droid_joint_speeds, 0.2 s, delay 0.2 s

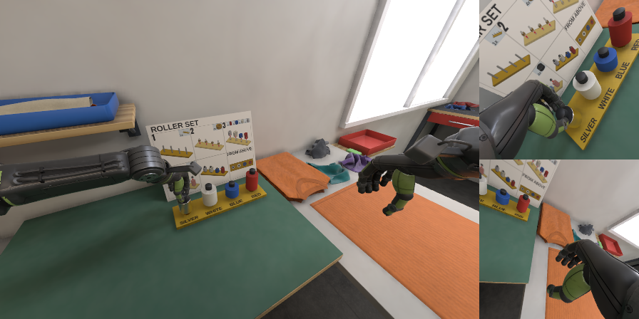R joints 88 76 -49 127 -93 96 -136, 379 -299 231, -1 0 -100, 100 9 -1, 49, tips 14 15 124, 21 79 125, 4 79 125, -13 80 122, -28 81 110. L joints 108 50 -106 111 66 -66 67, 524 190 101, 1 0 -100, -100 2 -1, 19, tips 15 -29 124, 21 -63 125, 4 -63 125, -12 -58 122, -28 -60 109. Torso joints 352. Base. Head 0 32. Camera 111 0 495, 85 0 -52, 0 -100 0

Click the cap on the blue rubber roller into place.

[0.00, 0.00, 0.00, 0.00, 0.00, 0.00, 0.00, 0.48, 0.000, 0.000, 0.000, 0.000, 0.000, 0.000, 0.000, 0.000, 0.000, 0.000, 0.000, 0.000, 0.000, 0.000, 0.000, 0.00, 0.00, 0.00, 0.00, 0.01, -0.01, 0.00, 0.77, 0.000, 0.024, 0.000, 0.001, -0.017, 0.003, -0.001, -0.017, 0.004, 0.000, -0.013, 0.000, -0.002, -0.011, 0.000, 0.000, 0.000, 0.000, 0.00, 0.00, 0.00]
